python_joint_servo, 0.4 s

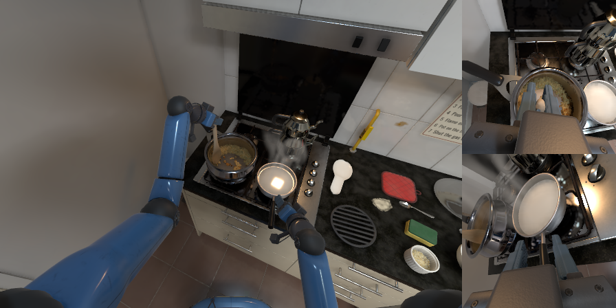R joints -1 -25 125 6 -45 37, 463 -197 201, 82 8 -57, -32 -76 -56, 42. L joints -6 38 84 24 -81 -29, 742 55 366, 56 -46 -69, -64 -77 0, 14. Torso joints 839. Base. Head 0 50. Camera 107 0 911, 64 0 -77, 0 -100 0
right.servo_j([-0.009, -0.432, 2.182, 0.097, -0.792, 0.640])
right.gripper.move(0.042)
left.servo_j([-0.107, 0.655, 1.459, 0.416, -1.412, -0.500])
left.gripper.move(0.014)
torso.move(0.839)
base.move(0.000, 0.000, 0.000)
head.move(0.001, 0.872)

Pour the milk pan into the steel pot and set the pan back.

right.servo_j([-0.008, -0.436, 2.185, 0.099, -0.791, 0.638])
left.servo_j([-0.136, 0.578, 1.598, 0.399, -1.448, -0.453])
left.gripper.move(0.000)
head.move(0.004, 0.871)
